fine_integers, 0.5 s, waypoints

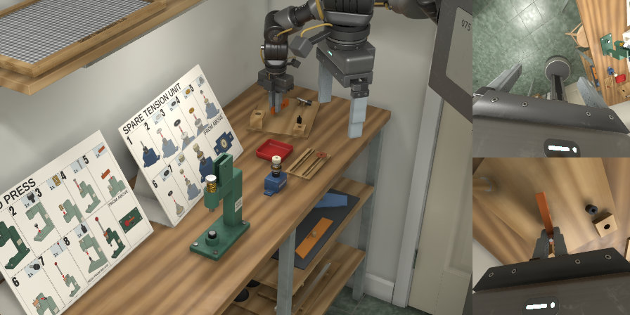R 307 -755 48, 0 3 -100, -56 83 3, 11. L 576 261 618, 0 0 -100, 0 -100 0, 110. Camera 1035 1192 1189, -25 -80 -54, -96 29 0
30750,-75480,4839,-9227,29985,457,1140,57632,26083,61782,-31406,3,7,11000

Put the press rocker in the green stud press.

36307,-58958,12872,-8694,27377,4429,0,57618,26198,61769,-31417,-28,3,11000
